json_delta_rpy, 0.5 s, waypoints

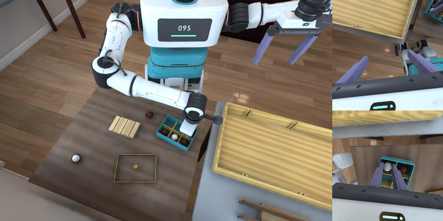R 435 31 41, -13 8 -99, 85 -51 -15, 26. L 280 329 309, 0 0 -100, 0 -100 0, 128. Base. Camera 774 -105 735, -55 4 -84, 4 100 2

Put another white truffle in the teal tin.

{"right": {"position": {"x": -1.9, "y": 2.1, "z": -4.0}, "rotation": {"roll": -4.4, "pitch": -7.0, "yaw": 0.3}, "grip": 0.19}, "left": {"position": {"x": 0.4, "y": -0.9, "z": -0.2}}, "base": {"forward": -0.3, "left": 0.1, "turn_left": 0.0}}
